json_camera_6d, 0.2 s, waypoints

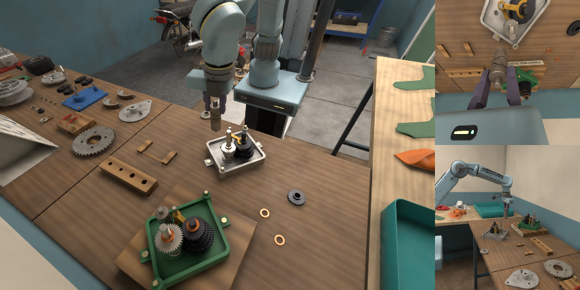R 8 -93 513, 3 70 72, 94 23 -26, 28. Base. Camera 538, -3 -69 -72
{"arm": {"position": [0.008, -0.093, 0.513], "rotation": [0.349, -0.681, 0.644, 0.937, 0.230, -0.264], "gripper": 0.028}, "base": [0.000, 0.000, 0.000]}

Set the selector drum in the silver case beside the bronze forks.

{"arm": {"position": [0.009, -0.103, 0.521], "rotation": [0.483, -0.645, 0.592, 0.875, 0.331, -0.353], "gripper": 0.000}, "base": [0.000, 0.000, 0.000]}
